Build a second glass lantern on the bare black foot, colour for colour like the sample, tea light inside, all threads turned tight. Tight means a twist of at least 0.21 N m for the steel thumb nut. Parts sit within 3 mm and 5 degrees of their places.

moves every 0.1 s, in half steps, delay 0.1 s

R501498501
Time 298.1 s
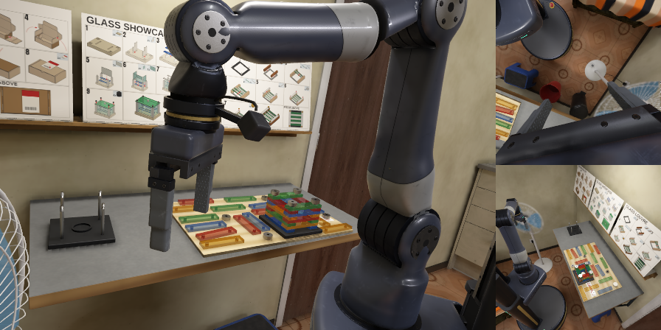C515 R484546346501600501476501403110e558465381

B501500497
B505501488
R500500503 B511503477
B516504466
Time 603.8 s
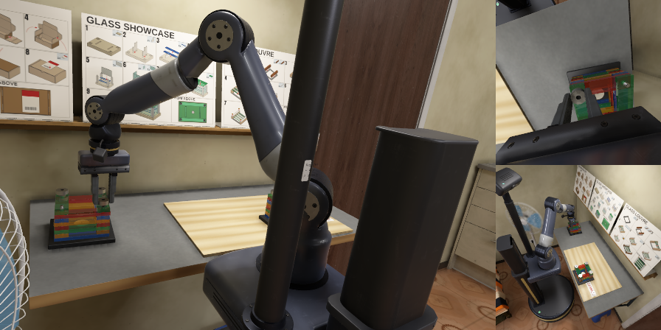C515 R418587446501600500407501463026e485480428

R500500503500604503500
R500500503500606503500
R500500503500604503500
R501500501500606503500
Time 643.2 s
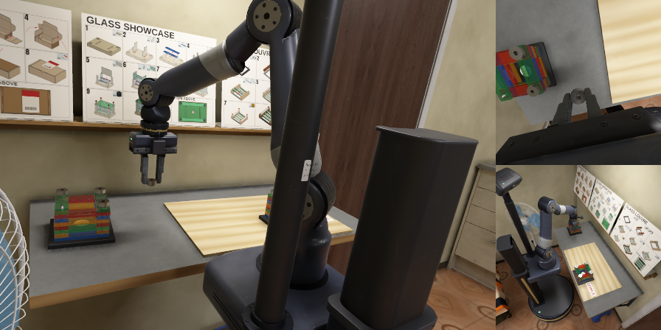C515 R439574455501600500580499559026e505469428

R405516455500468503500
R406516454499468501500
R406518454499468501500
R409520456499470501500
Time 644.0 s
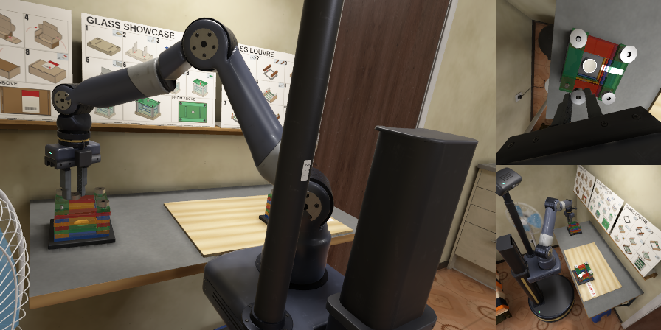C515 R400583437501600500547499588026e476487425

R480506489
hold
hold
hold
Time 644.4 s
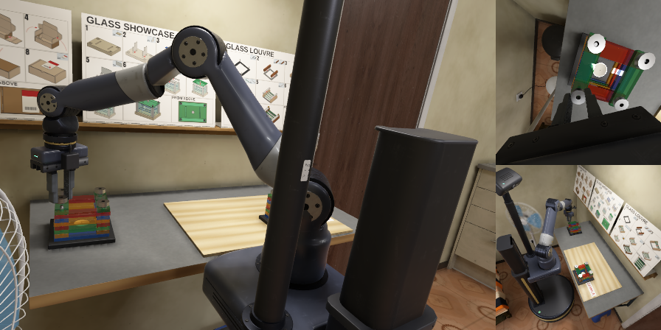C515 R398584436501600500547500588026e474489424

hold
hold
R504498501
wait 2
R503496500
hold
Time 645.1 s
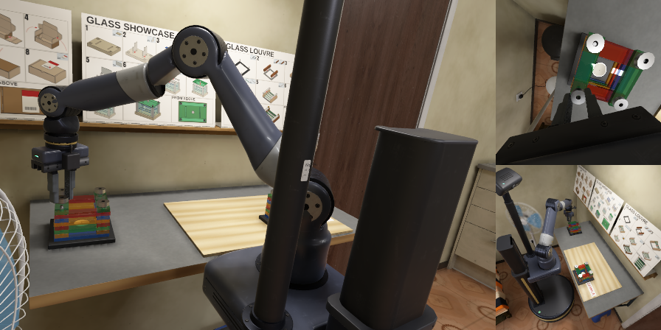C515 R398584436501600500547500588026e474488424

R503498500
R503504500
R503508500
R503510500
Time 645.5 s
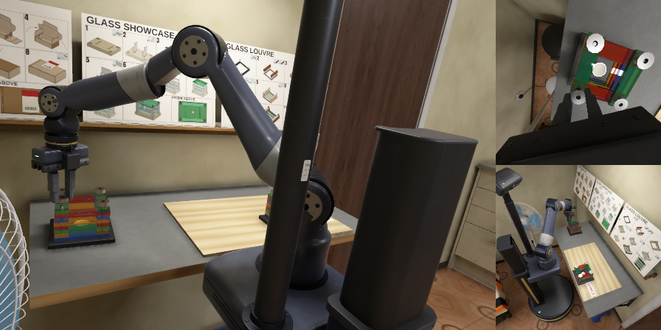C515 R398584436501600500547500588026e474489424

R503508500
R503504500
R503502500500506503500
R501502501499544501500
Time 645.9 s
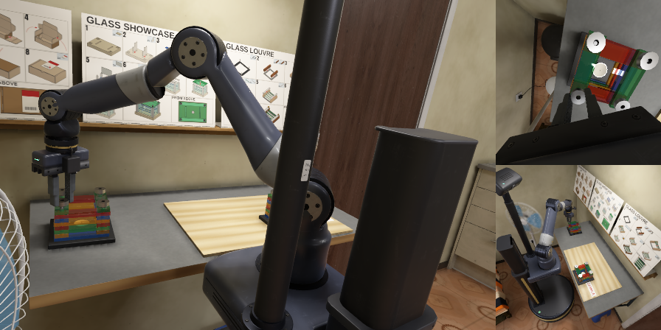C515 R398586436500600500548500588026e473489424

R503502500499584499500
R503502500499602499500
R503500500500604500500
R504498498500606500500
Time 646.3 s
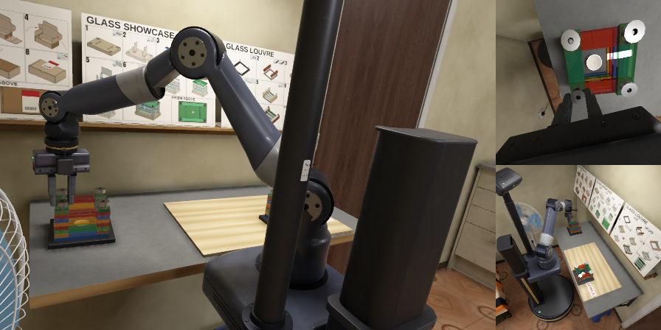C515 R398586436500600500590500543026e473489424

R504498498499604501500
R503498500497604500500
R503498500497606500500
R503498500499606501500
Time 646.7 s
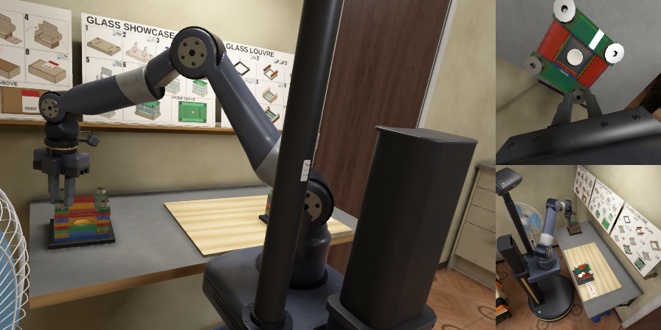C515 R398587436500600500594500466026e473489424

R503498500500604500500
R503498500497606500500
R503498500497606500500
R503498500499604499500
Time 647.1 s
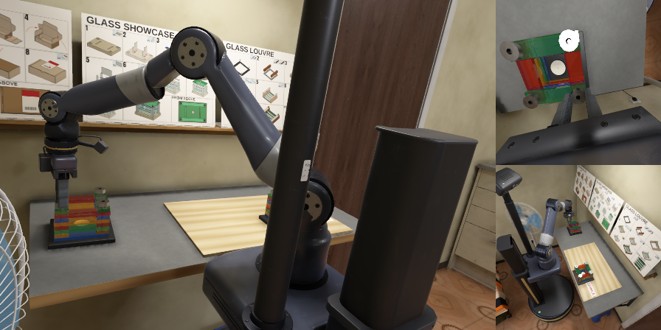C515 R398587436500600500541500409026e473489424

R503498500499604499500
R503498500497606500500
R503498500499604501500
R503498500499606501500
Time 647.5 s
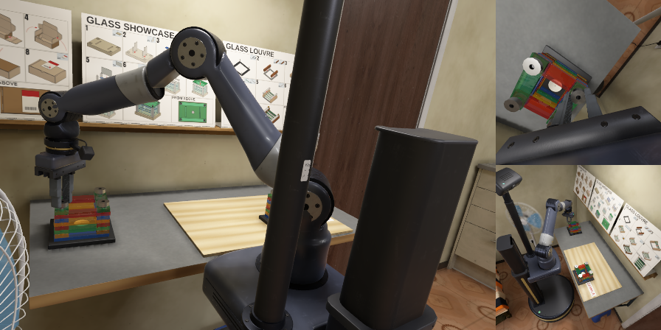C515 R398587436500600500463500407026e473489424

R503498500497604500500
R503498500497604500500
R503498500499604501500
R503498500499606501500
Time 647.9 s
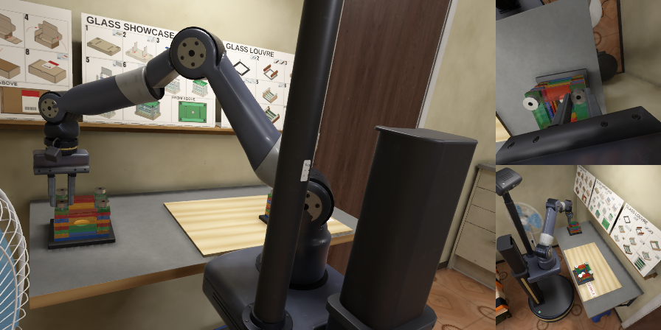C515 R398587436500600500408500461026e473489424

R503498500499606501500
R503498500499606501500
R503498500500604500500
R503498500500604500500
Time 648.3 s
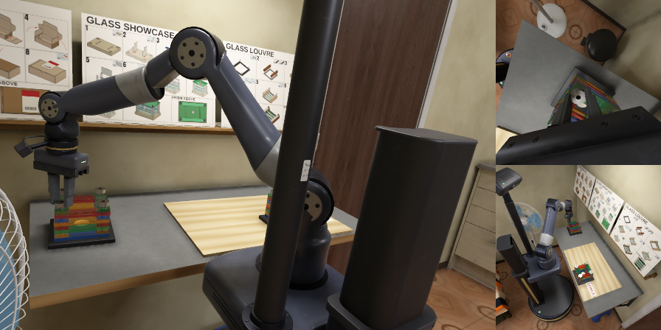C515 R398587436500600500408500539026e473489424

R503498500499606501500
R503498500499604501500
R503498500499598499500
R503498500499562499500
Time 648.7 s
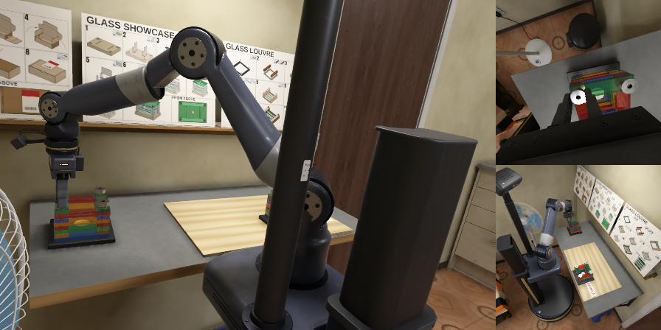C515 R398587436500600500455500589026e473489424

hold
R504498498499504501500
hold
hold
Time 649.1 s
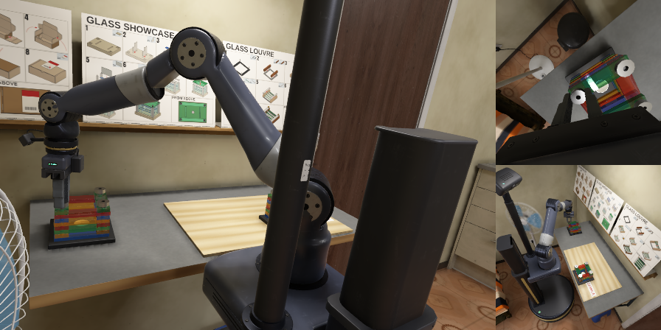C515 R398587436500600500481500598026e473489424

R504498498500500500510
hold
hold
hold
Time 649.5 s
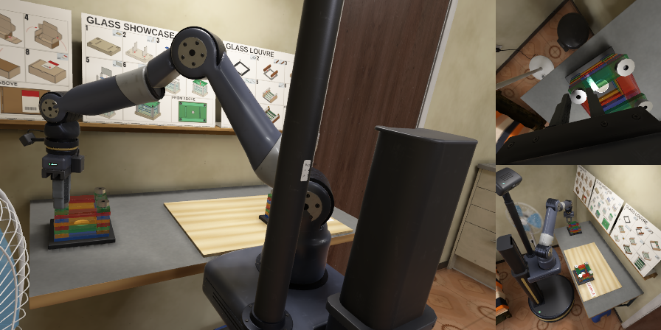C515 R398587436500600500481500598036e473489424

R501498501500492500500
R501498501500454500500
R503500500500412500500
R503500500501394501500
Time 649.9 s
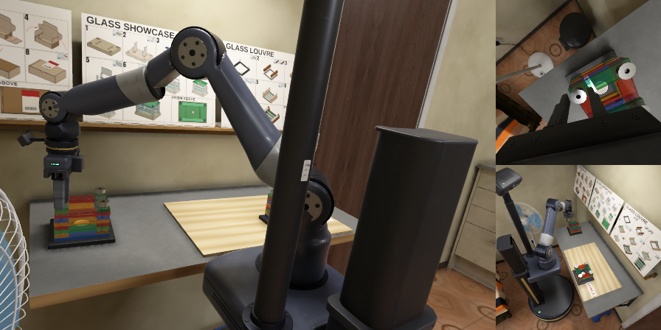C515 R398587436500600500458500591036e473489424

R503500500501392501500
R503498500501392499500
R501498501501390499500
R501498501500390500500
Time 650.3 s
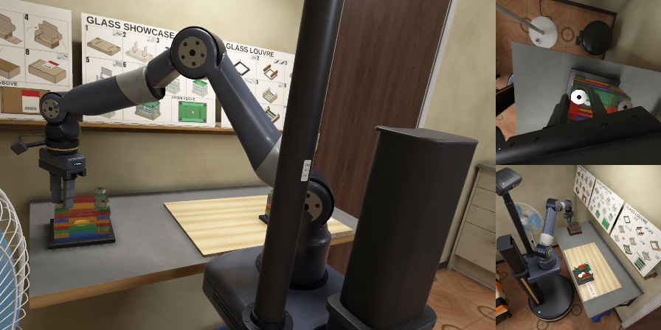C515 R398587436500600500405500531036e473489424

R503500500500392500500
R503500500501392501500
R501500499501392501500
R503498500500390500500
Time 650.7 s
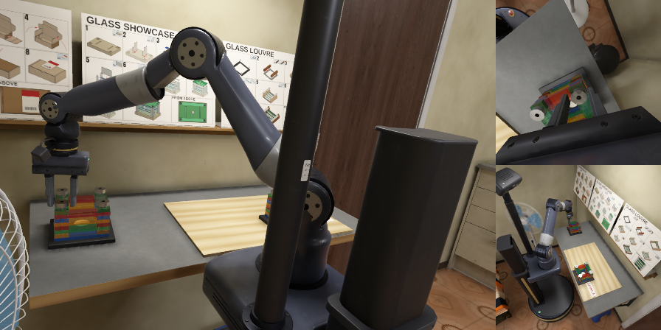C515 R398587436500600500413500451036e473489424

R503498500500390500500
R501498501500392500500
R503500500503392500500
R503500500503390500500
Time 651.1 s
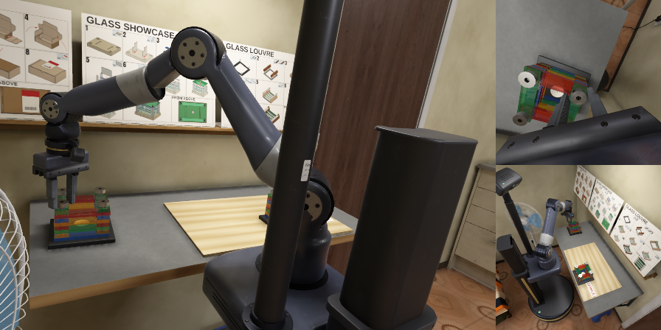C515 R398587436500600500478500402036e473489424

R501498499500392500500
R501498501500392500500
R503500500501390501500
R503500500501392501500
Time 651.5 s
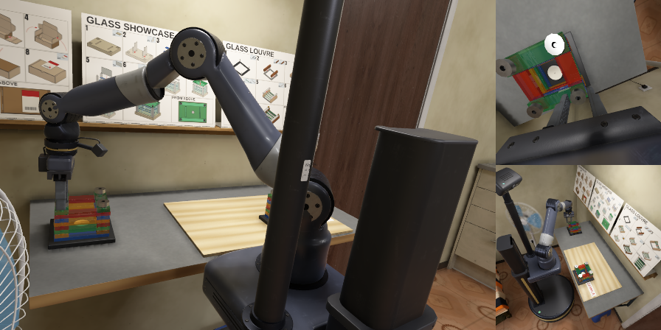C515 R398587436500600500557500418036e473489424

R503498500501392499500
R501498501501392499500
R501500499501392501500
R503500500501392501500
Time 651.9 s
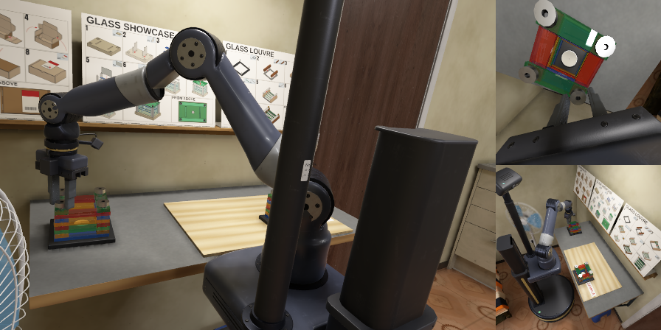C515 R398587436500600500599500487036e473490424

R503498500500390500500
R501498501500390500500
R503500500500400500500
R503500500501436501500
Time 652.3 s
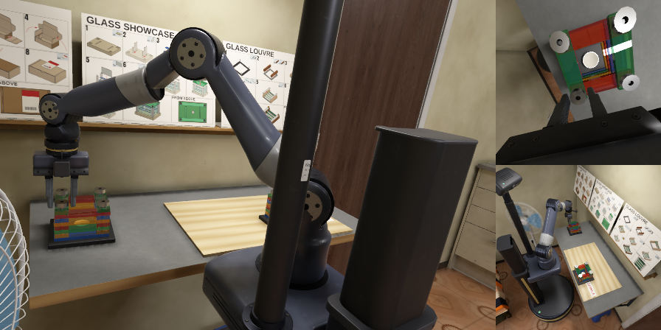C515 R398588436500600500577500564036e473490424

R503498500501478501500
hold
R501498499500500500481
hold
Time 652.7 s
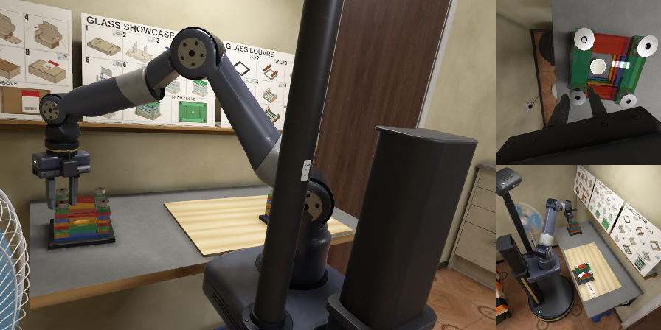C515 R398588436500600500564500577036e473489424

hold
hold
R501498501500508500500
R501498501500548500500
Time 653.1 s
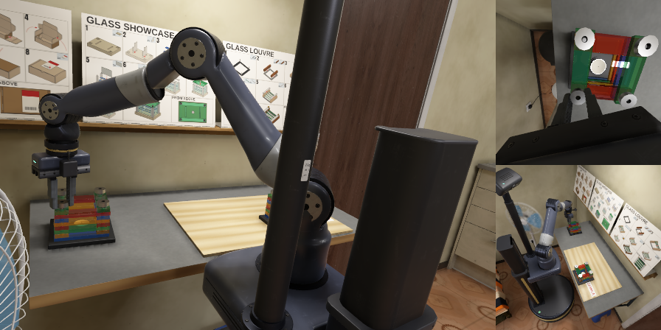C515 R398588436500600500564500577026e473489424

R501500501499588501500
R501500501499606501500
R501500501499610501500
R501500501499610501500
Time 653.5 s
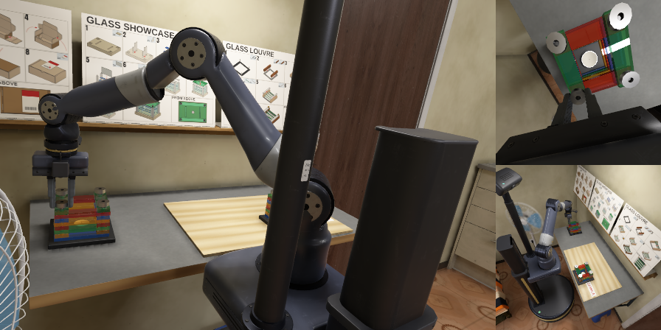C515 R398588436500600500595500532026e473490424

R503500500499608501500
R504500501499608501500
R504500501499608501500
R504500501499608501500
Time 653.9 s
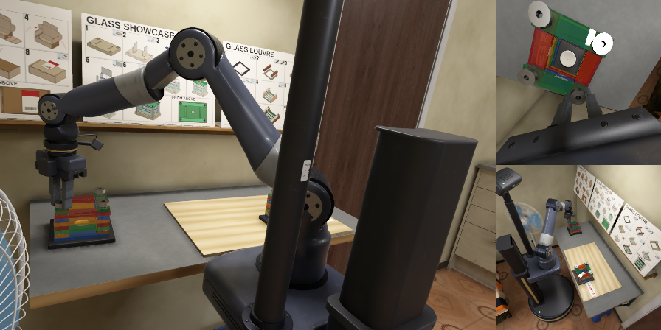C515 R398588436500600500582500443026e472490424

R504500501499610501500
R504500501499608501500
R506500500497608500500
R506500500497610500500
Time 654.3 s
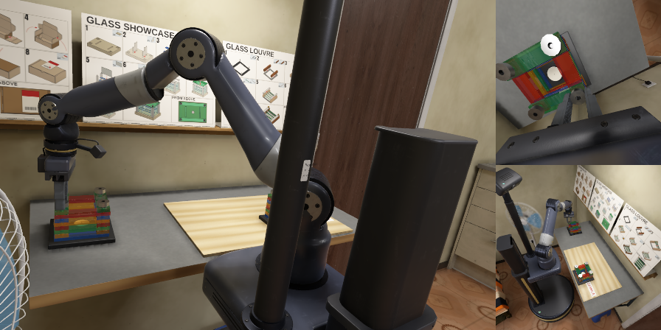C515 R398588436500600500524500403026e473490424

R506500500497610500500
R506500500497608500500
R504500498497608500500
R504500498497608500500
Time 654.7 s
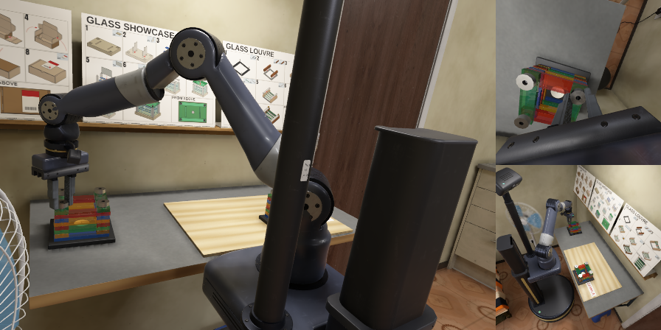C515 R398588436500600500436500423026e473490424

R504500498497610500500
R504500498497610500500
R504500498499608501500
R504500498499610501500
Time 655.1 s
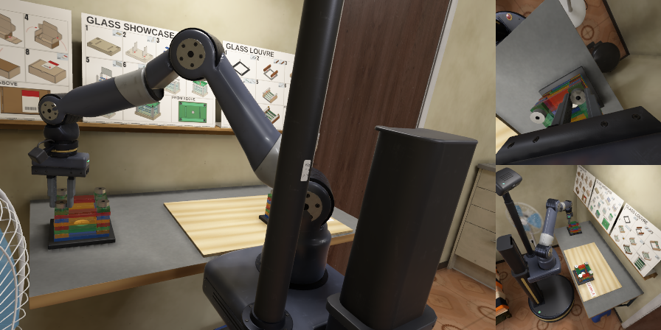C515 R398588436500600501400500496026e472490424

R503500497499610501500
R503500497499608501500
R503498497497608503500
R501498499497610503500
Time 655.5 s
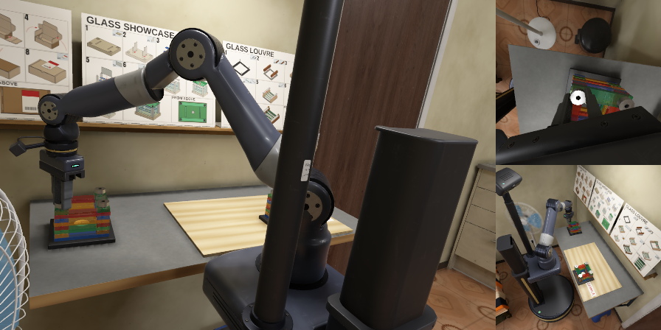C515 R398588436501600501422500563026e472490424

R501498499499600501500
R501498499499562501500
R501498499499522501500
hold
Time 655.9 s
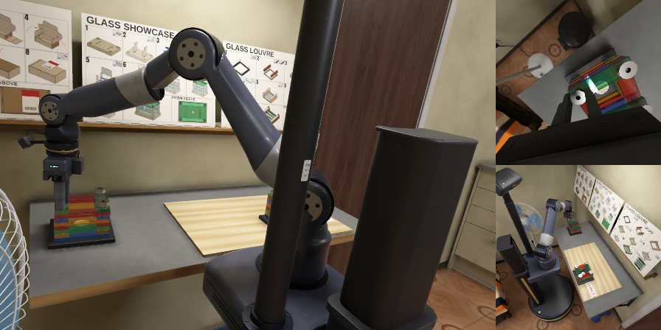C515 R398588436500600500480500598026e473490424

hold
R501498499499500501510
hold
hold
